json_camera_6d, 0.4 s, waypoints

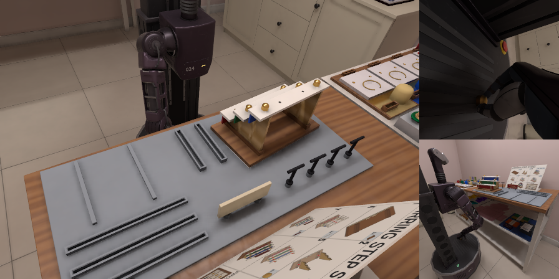R -43 23 1557, 35 68 65, 7 -71 70, 5, tips 13 27 105, 13 52 106, 5 37 56, -8 34 50, -18 34 46. Base. Camera 1399, 8 -69 -72
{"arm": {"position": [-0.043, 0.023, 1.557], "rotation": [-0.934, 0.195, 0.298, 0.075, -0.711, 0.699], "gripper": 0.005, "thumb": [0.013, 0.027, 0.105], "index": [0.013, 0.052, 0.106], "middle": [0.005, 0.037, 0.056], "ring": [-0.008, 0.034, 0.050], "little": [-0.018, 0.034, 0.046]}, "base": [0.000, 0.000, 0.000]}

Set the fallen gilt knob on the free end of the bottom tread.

{"arm": {"position": [-0.043, 0.021, 1.555], "rotation": [-0.934, 0.195, 0.298, 0.075, -0.711, 0.699], "gripper": 0.000, "thumb": [0.013, 0.035, 0.103], "index": [0.014, 0.044, 0.104], "middle": [0.005, 0.037, 0.056], "ring": [-0.008, 0.034, 0.050], "little": [-0.018, 0.034, 0.045]}, "base": [0.000, 0.000, 0.000]}
